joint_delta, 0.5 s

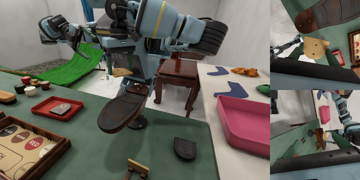R joints 114 52 -66 131 -59 50 -116, 354 -34 279, -14 86 -49, -9 48 87, 110. L joints 132 49 -79 117 107 -104 -46, 431 213 231, -2 0 -100, 89 -45 -1, 74. Torso joints 355. Base. Camera 825 503 400, -77 -43 -47, -50 86 3

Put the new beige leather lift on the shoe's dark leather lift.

R498500499500499499499500 L486559518538506489263490 T501
